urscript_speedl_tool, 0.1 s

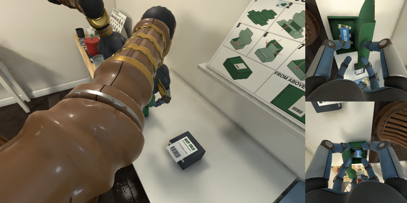R -11 383 407, -10 98 18, -92 -16 36, 59, tips 0 -40 179, 39 0 179, 0 39 179, -39 0 179. L -127 383 624, 28 95 13, 26 -21 94, 57, tips 0 39 179, 38 0 179, 0 -37 179, -38 0 178. Base. Camera 651, 2 70 72, 100 -3 0

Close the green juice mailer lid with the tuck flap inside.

speedl(in_tool([0.000, 0.000, 0.000, 0.00, 0.00, 0.00]), a=5) # right
rq_move(177) # right
set_thumb([0.000, 0.000, 0.000]) # right
set_index([0.000, 0.000, 0.000]) # right
set_middle([0.000, 0.000, 0.000]) # right
set_ring([0.000, 0.000, 0.000]) # right
speedl(in_tool([-0.023, 0.148, -0.029, 0.59, 0.15, -0.17]), a=5) # left
rq_move(177) # left
set_thumb([0.000, 0.000, 0.000]) # left
set_index([0.000, 0.000, 0.000]) # left
set_middle([0.000, 0.000, 0.000]) # left
set_ring([0.000, 0.000, 0.000]) # left
set_base([0.000, 0.000, 0.00])
